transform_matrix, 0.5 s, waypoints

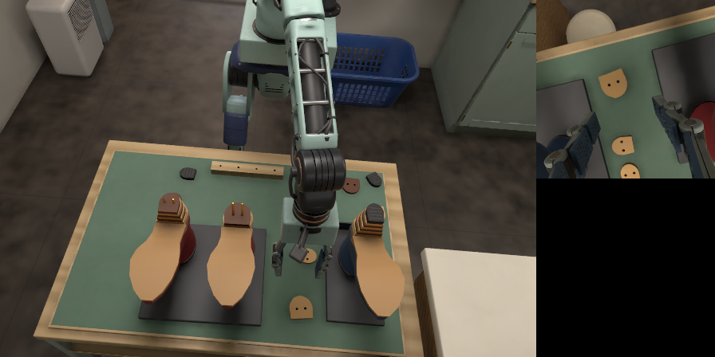R 714 83 157, 15 0 -99, 3 -100 0, 70. Base. Camera 1050 6 932, -58 0 -82, -7 100 5
matrix: 0.989 0.026 0.148 0.714 0.026 -1.000 0.001 0.083 0.148 0.003 -0.989 0.157; gripper: 0.070
base: 0.000 0.000 0.000

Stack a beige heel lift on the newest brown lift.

matrix: 0.973 0.133 0.190 0.753 0.131 -0.991 0.024 0.106 0.191 0.001 -0.982 0.066
